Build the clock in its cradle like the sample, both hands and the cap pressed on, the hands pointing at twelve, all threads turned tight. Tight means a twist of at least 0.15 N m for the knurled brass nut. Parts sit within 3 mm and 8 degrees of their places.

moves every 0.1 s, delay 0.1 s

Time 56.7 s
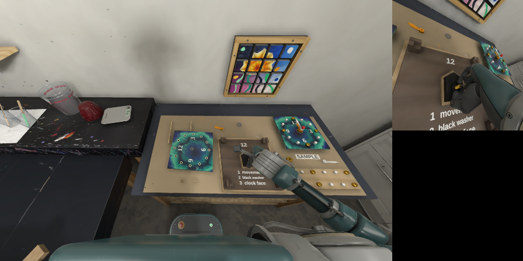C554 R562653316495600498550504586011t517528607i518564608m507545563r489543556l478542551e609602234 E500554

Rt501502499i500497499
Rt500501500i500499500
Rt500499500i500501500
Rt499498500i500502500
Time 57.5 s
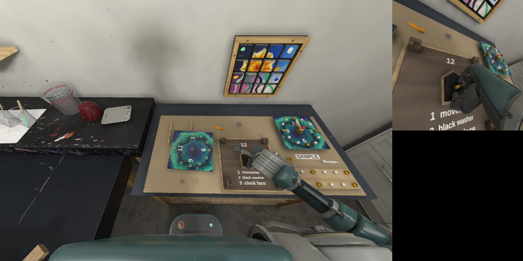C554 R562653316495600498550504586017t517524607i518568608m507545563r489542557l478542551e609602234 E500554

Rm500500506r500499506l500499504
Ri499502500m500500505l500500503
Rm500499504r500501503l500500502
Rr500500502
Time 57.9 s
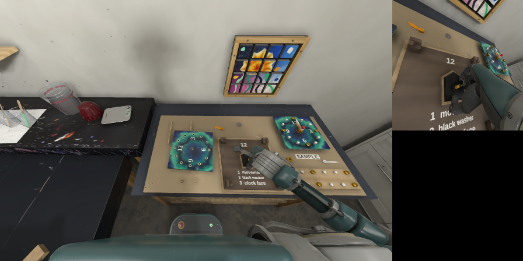C554 R562653316495600498550504586026t516518607i517575608m507544572r490540563l478540557e609602234 E500554

R499499500m500500501r500500502
R499496500l501500501
R499492499
R499487499
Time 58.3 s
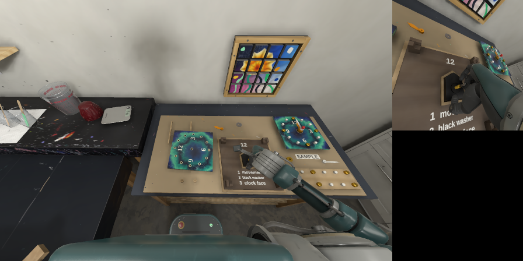C554 R562652316495600498551504586026t516518607i516575608m506543574r490540566l479540559e609602234 E500554

R499483499l500499501
R499480499e508488505
R499479500
R499479500
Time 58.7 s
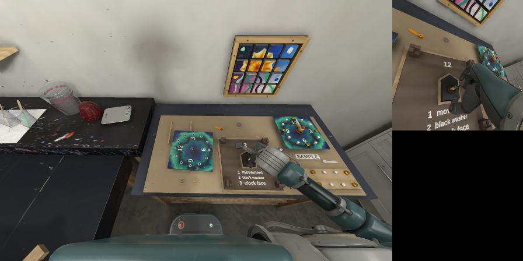C554 R562645316495600498550504586026t516518607i516576608m506543574r490540566l478539560e610599235 E500554

R499482499
R499490499
hold
hold
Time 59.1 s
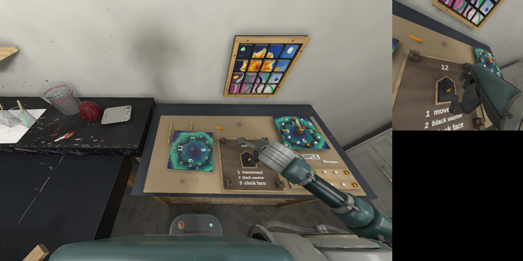C554 R562640316495600498551504586026t516518607i516576608m506543574r490540566l478539560e612597237 E500554

Ri500500501m500500501
Rt501497506i500505508m499500508r500499502
Rt503488514i501516516m498506527r500498518l502497509
Rt500478515i502525514m498538546r498519546l500505534
Rt498475509i504519507m496560539r497557551l496535547
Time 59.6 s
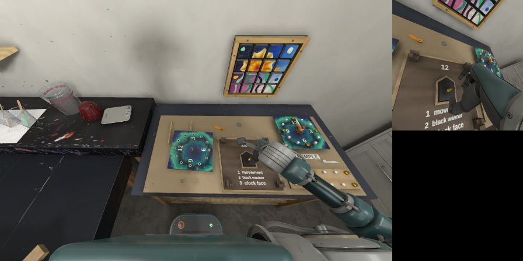C554 R562640316495600498551504586053t518505621i517594624m504553606r490540590l480536574e612597237 E500554

Rt500483502i504508501m499546520r498561533l490563531
Rt499492499i503504499m502525502r500544507l493553508
Rt499497499m502511499r500518498l498530493
Rr500508498l501512495
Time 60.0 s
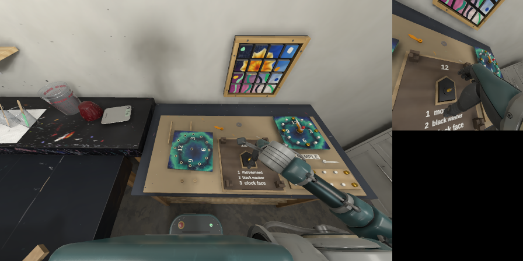C554 R562640316495600498551504586096t516488623i521605624m504603625r488603622l471598605e612597237 E500554

hold
hold
hold
R488499506498498501500t500509501i500492501m500496500r500496500l500498501
R477499513497495501500t500515501i500487501m500490500r500490500l500494503
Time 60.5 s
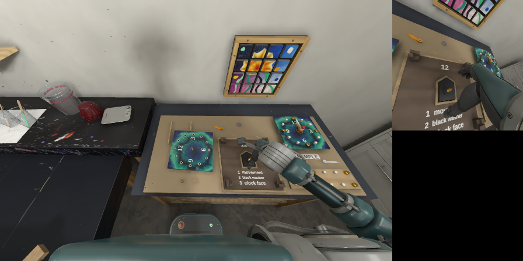C554 R562640316495600498550504586096t515488623i521605624m504606625r487607621l472604602e611599239 E500554

R467498521495493501500t499516501i500486500m500487500r500488500l500492504
R462499524494493502500t499514500i500488500m500487500r500488500
R457499527493492503500t500514500i500487500m500487500r500488500l500495503
R454499528493491502500t500512500i500488500m500488500r500488500l500492503
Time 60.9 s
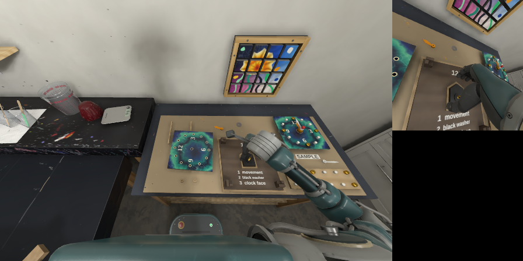C554 R548639325493599490542512590066t515508624i521587625m504591625r487591621l472596606e599611255 E500554

R453498529493491502500t500505500i500495500m500488500r500488500l500488503
R452499529493491503500t500503500i500496500m500495500r500495500
R452501529493491503500m500496500r500495500l500494500
R453503529493490502500t500502500m500501500l500494500
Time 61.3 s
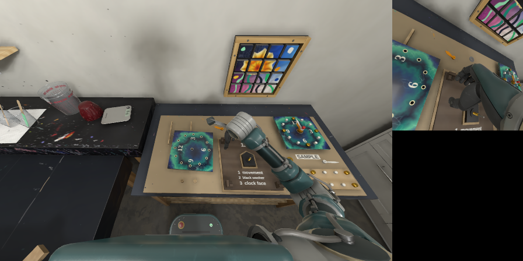C554 R532639335492597479531522593047t515516624i521578625m504579625r487579621l472585610e586616270 E500554

R453504529493490501500t500500501m500499500r500498500l501500500
R453505529493491501500t500501500i500499500l500498500
R455505527493492501500t500506499i500496500m500497500
R459505524494493501500t500501499i501500500m499500500
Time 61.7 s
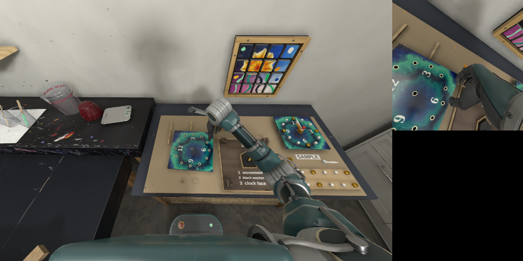C554 R512640346494594467517533593045t515517625i521576625m504578625r488577622l473581610e569616286 E500554

R466503520495494501500t500498500i500501500m500499500
R472502516497495500500e477488519
R480502512498496500500e485488515
R486502508498497501500e491490511
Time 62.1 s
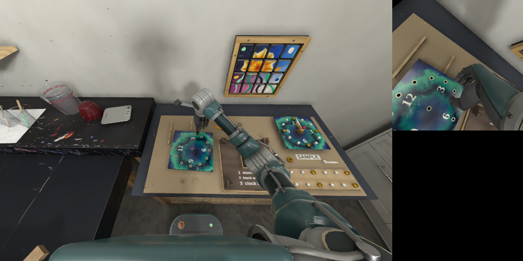C554 R497642355497591459507541591044t515517624i521576625m504576625r488577621l472579609e554611298 E500554

R493501504e496495506
hold
hold
R499499498
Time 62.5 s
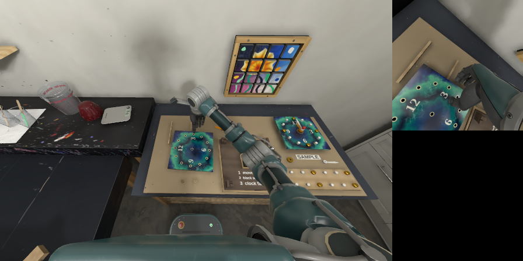C554 R495642357497590457505543590044t515517624i521576625m504576625r488577621l472579609e553609299 E500554

hold
hold
hold
R498510500
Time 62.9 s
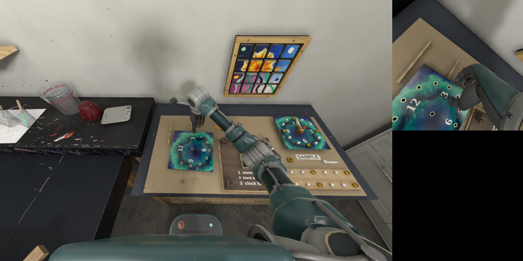C554 R495642357497590457505543590044t515517624i521576625m504576625r488577621l472579609e553609299 E500554

R498519500
R498523499
R499519500
R499513499
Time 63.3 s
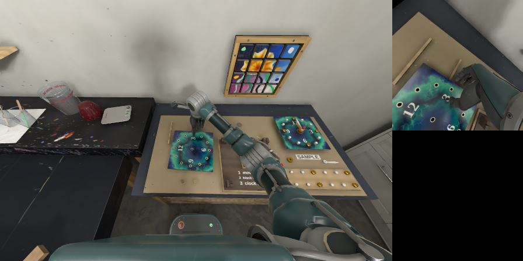C554 R494650357497590457505543590044t515517624i521576625m504576625r488577622l472579609e553612297 E500554

R500508498
R499504493501497499500
R499501487501495499500
R499500484500495500500
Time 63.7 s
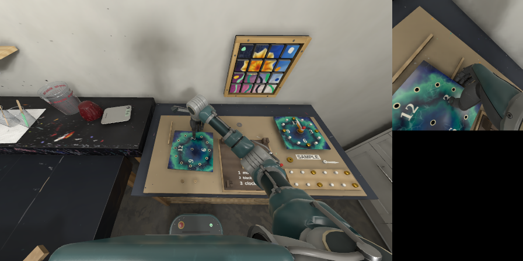C554 R494653355499591458502542591044t515517624i521576625m504576625r488577621l472579609e554613295 E500554

R499499483
R499500483
R499500483
R499500484
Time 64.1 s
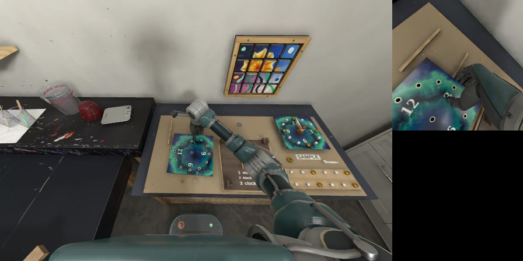C554 R494653349500591458500542591045t515517624i521577625m504577625r488577621l472579609e556615292 E500554

R499500485499500500500
R499499489495500500500
R499499494490500500500
R499499499486500500500i500497500
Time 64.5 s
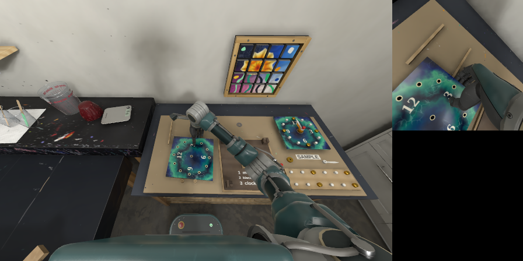C554 R494652345499589454500546589046t515517624i521579625m504578625r488577621l472579609e557617291 E500554

R499499500483500500500i500495500e490485518
R499499500482500500500m499497500e492480522
R499499500481500500500i500494500e491478522
R499497500482499500500i500494500m500496500e488478521
